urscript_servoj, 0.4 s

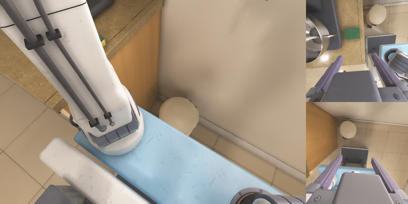R joints -30 4 80 0 96 30, 579 -15 1170, 0 0 -100, 0 -100 0, 80. L joints 60 -6 89 0 97 -60, 423 436 1178, 0 0 -100, 0 -100 0, 80. Torso joints 622. Camera 213 35 1343, 38 25 -89, 54 -84 0
servoj([-0.5176, 0.0672, 1.3983, 0.0000, 1.6767, 0.5169]) # right
rq_move(0) # right
servoj([1.0498, -0.0974, 1.5501, -0.0031, 1.6900, -1.0517]) # left
rq_move(0) # left
set_torso([0.622])

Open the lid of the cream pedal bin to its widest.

servoj([-0.3816, -0.0029, 1.4802, -0.0002, 1.6644, 0.3815]) # right
servoj([0.8098, -0.2046, 1.9054, -0.0486, 1.4728, -0.8563]) # left
